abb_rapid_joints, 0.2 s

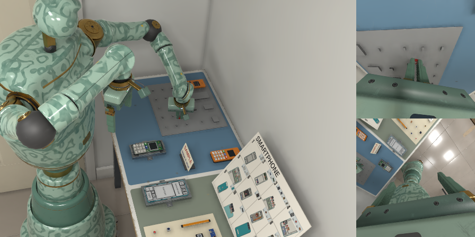R joints 138 36 -95 108 -93 123 -149, 348 -138 510, -1 0 -100, 0 -100 0, 110. L joints 68 60 -97 97 89 -91 1, 393 405 44, -8 27 -96, -95 -31 -1, 7. Torso joints 394. Base. Camera 761 -1052 1465, -18 70 -69, 95 31 7
T_ROB_R: MoveAbsJ [137.8,36.0,-94.9,108.0,-92.5,122.6,-148.8], vmax, fine, tool0;
T_ROB_R: g_MoveTo 110.0;
T_ROB_L: MoveAbsJ [67.5,60.3,-97.3,97.3,89.3,-90.5,0.7], vmax, fine, tool0;
T_ROB_L: g_MoveTo 7.2;
Set_torso [393.6];
Set_base [0.0,0.0,0.0];

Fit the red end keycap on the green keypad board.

T_ROB_L: MoveAbsJ [67.6,63.3,-96.7,106.7,83.1,-89.2,-11.6], vmax, fine, tool0;
Set_base [0.1,0.3,0.0];
